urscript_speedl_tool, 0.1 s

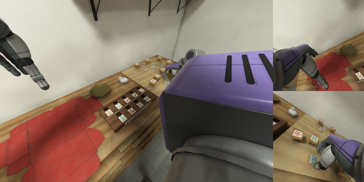R 233 386 545, 0 100 -1, -53 0 85, 43, tips 15 18 124, 24 75 125, 6 76 125, -10 40 66. L -257 131 195, 0 100 0, 79 0 -61, 96, tips 15 12 123, 21 -106 124, 4 -106 125, -13 -107 122. Base. Head -52 43. Camera 1240, 0 68 73, 100 0 0

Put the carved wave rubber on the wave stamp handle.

speedl(in_tool([-0.005, 0.008, 0.050, 0.00, 0.00, 0.00]), a=5) # right
rq_move(131) # right
set_thumb([0.001, -0.028, 0.000]) # right
set_index([0.001, 0.047, 0.000]) # right
set_middle([0.000, 0.031, 0.000]) # right
set_ring([0.000, 0.000, 0.000]) # right
speedl(in_tool([0.000, 0.000, 0.000, 0.00, 0.00, 0.00]), a=5) # left
rq_move(0) # left
set_thumb([0.000, 0.000, 0.000]) # left
set_index([0.000, 0.000, 0.000]) # left
set_middle([0.000, 0.000, 0.000]) # left
set_ring([0.000, 0.000, 0.000]) # left
set_base([0.000, 0.000, 0.00])
set_head([0.00, 0.00])
